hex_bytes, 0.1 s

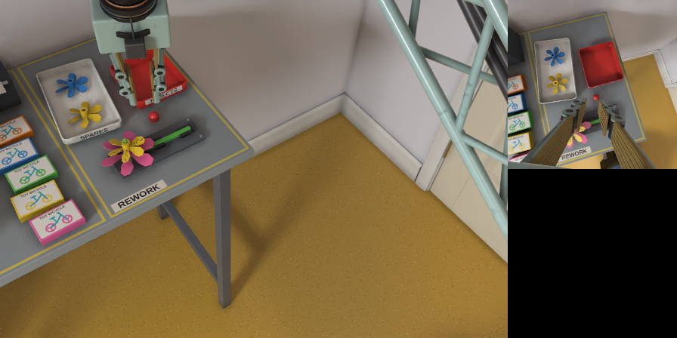R -190 766 778, -5 98 17, 98 1 20, 32. Camera 871, 3 79 61, 100 -3 0

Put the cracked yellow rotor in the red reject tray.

71E7787B97F18747BBD1A
